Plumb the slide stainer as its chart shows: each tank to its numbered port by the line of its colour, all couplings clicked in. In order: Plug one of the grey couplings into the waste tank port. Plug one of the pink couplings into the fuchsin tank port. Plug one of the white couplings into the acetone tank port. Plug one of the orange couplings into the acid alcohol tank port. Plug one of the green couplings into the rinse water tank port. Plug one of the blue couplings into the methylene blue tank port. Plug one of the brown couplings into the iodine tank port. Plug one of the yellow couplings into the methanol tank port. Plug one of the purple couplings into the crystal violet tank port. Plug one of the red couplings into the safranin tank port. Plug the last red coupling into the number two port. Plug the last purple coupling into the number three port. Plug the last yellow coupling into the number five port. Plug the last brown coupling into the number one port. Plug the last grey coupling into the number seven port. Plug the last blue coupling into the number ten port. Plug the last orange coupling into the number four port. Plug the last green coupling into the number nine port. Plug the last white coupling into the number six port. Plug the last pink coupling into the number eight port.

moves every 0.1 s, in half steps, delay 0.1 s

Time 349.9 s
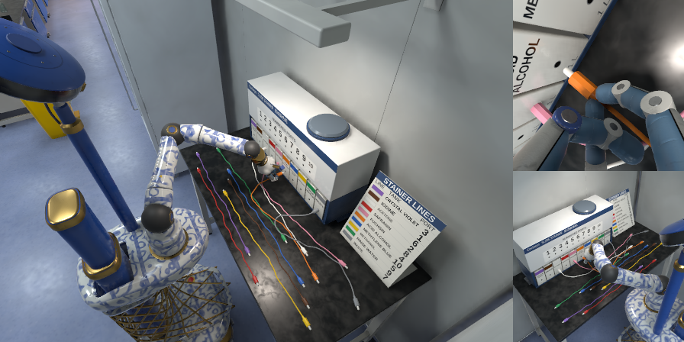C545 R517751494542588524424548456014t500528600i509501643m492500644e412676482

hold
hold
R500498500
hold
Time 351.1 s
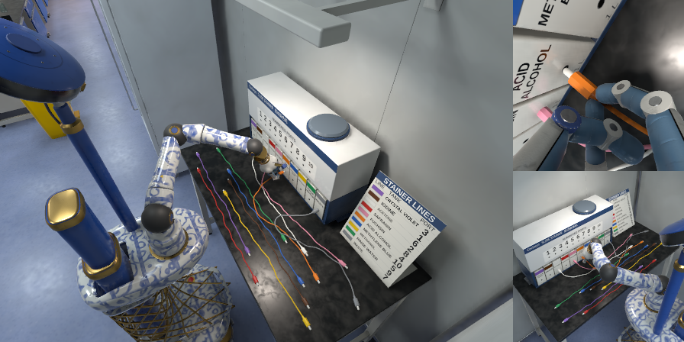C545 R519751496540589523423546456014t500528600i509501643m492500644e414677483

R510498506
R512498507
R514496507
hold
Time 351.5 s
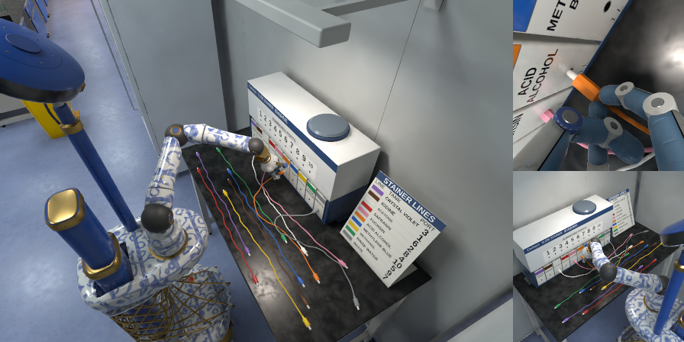C545 R520751496540589523423546455016t500528600i509506644m492505645e416678483

R509498504
hold
hold
R500500500
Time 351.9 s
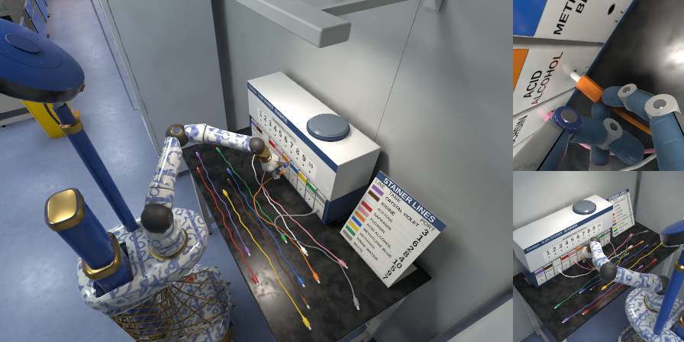C545 R521750497540589523423546455018t500528600i508508645m492507645e416678483

R493500496
R490500492
R487500491e486502503
R483500492e484500502
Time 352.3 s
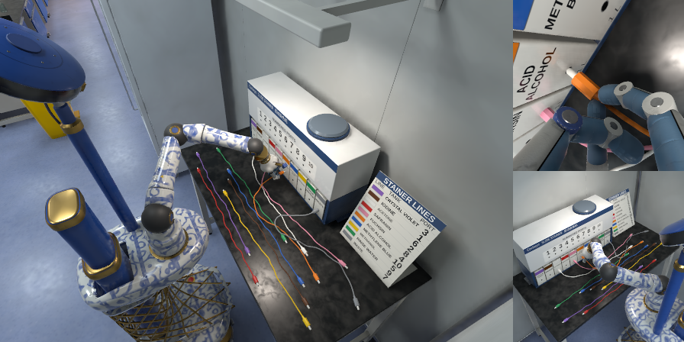C545 R519750496540589523423546456014t500528601i509503644m492502644e415677482

R486498493
R492498494
hold
hold
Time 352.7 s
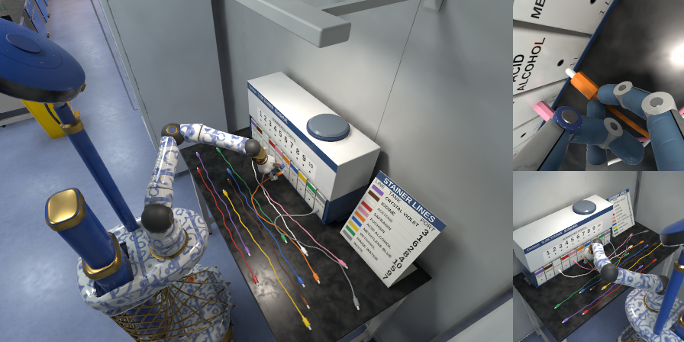C545 R517750494540589523423547456014t500528600i509503644m492502644e412676482

hold
R502500501499500502500
R505502503499498502500
R507502502500496502500
R507500504
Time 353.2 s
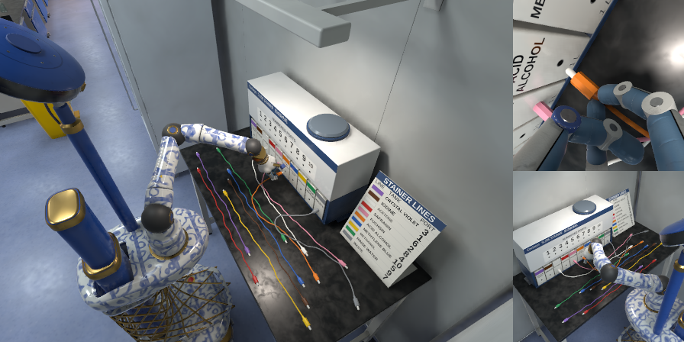C545 R517751495539589523423545455014t500528600i509503644m492502644e413677483

R507500504500498500500
R507500504
R509498504
R509498504
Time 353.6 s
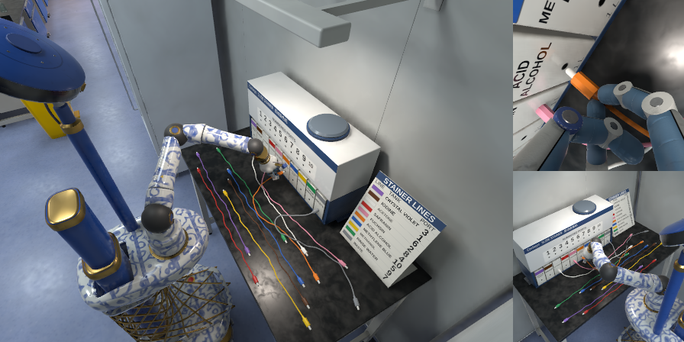C545 R519751496538589524424545453014t500528600i509503644m492502644e415677482

R507500504
R507498504
R512496505
R512496507
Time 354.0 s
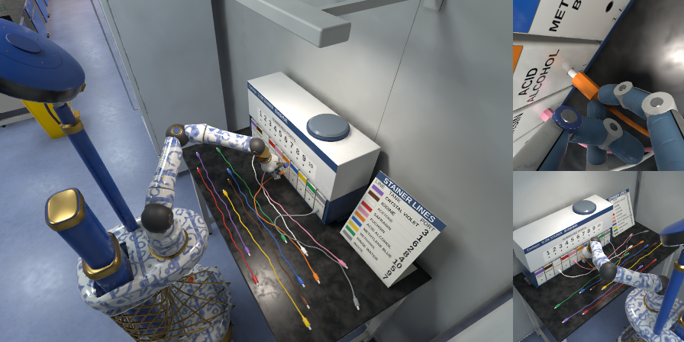C545 R520751496538589524424545454014t500528600i509504644m492503644e416678482

R510498506500500500500
hold
hold
R506502500
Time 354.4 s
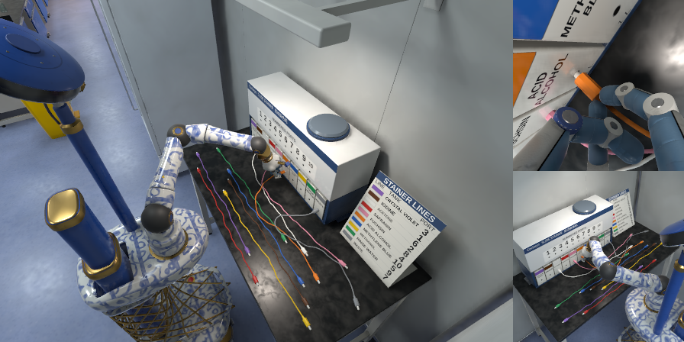C545 R521750497538590523423544453015t500528600i508505644m492504645e418678482

R508504500
R509502502
R511500503
R514498507
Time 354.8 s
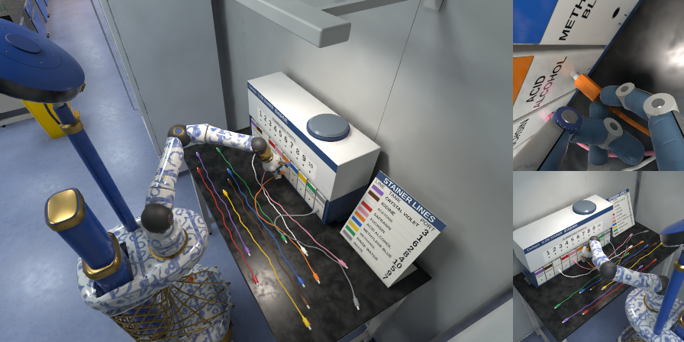C545 R522750497538590523423544453016t500528600i508506644m492505645e418678482

R518496508
R521494509
R521494511
R519496510t500500502
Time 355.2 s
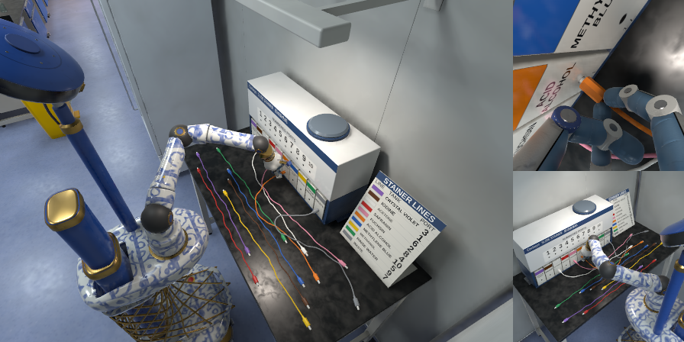C545 R524749498537590523423544453020t500528600i508511645m492510646e420679482

R512500505t500500501
R502506500t500500499
R493510496t500500499
R490510494i486491491m515492491
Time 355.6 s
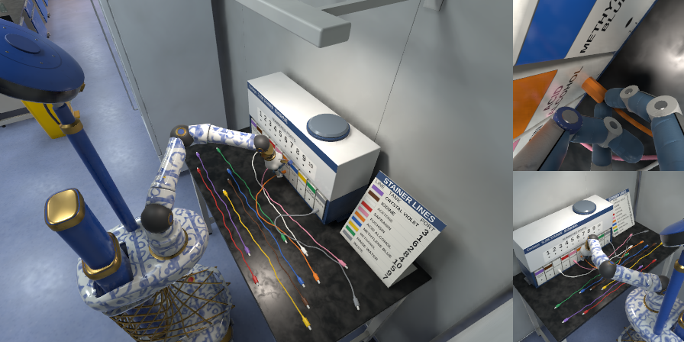C545 R524749498537590523423544453019t500528601i508510645m491509646e420679482

R492508494t500500501i486495492m514496493
R495504495
hold
hold
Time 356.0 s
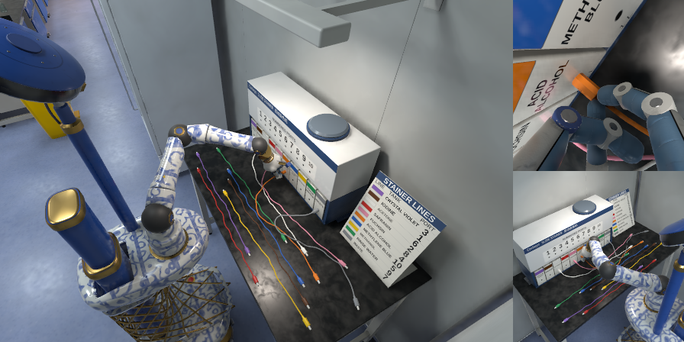C545 R523751497538589524424545453014t500528601i508503644m492502644e419678482

Rt500500501i505503500m495503500
Ri509505499m491505499
Rt500500499
Ri506504500m494505500
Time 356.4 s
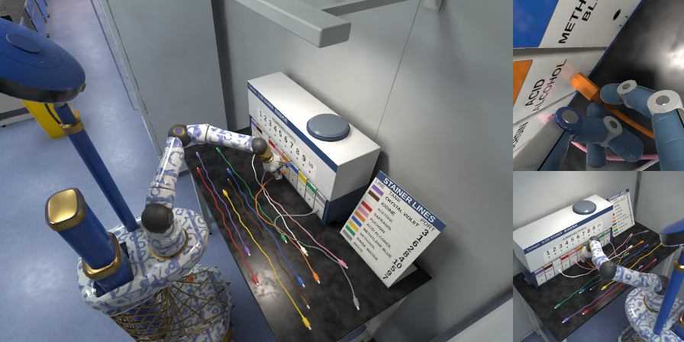C545 R522751497538589524424545453021t500528602i513506643m487505643e418678482

R500500500i499501503m501501502
Ri496499503m504500503
hold
Rt500500501i497499501
